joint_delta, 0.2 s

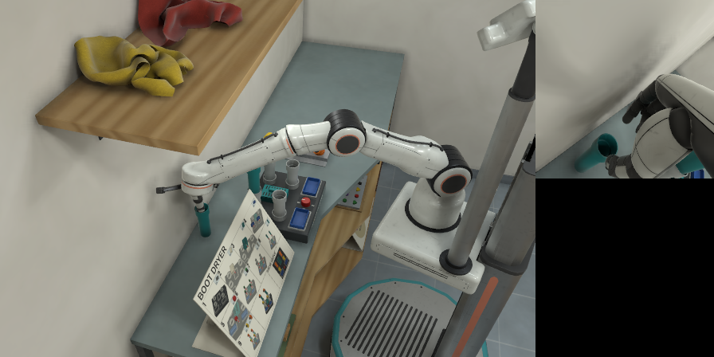R joints -39 56 56 -73 89 79, 734 334 181, 8 -12 -99, 63 -76 14, 40, tips 21 24 176, 22 109 178, 9 62 105, -14 57 94, -30 56 85. Torso joints 584. Base. Camera -90 1134 1283, 42 -61 -67, -83 -55 -2

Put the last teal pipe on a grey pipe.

R500495508502491508501t500500500i499500500m500500500l500500499 B500500500
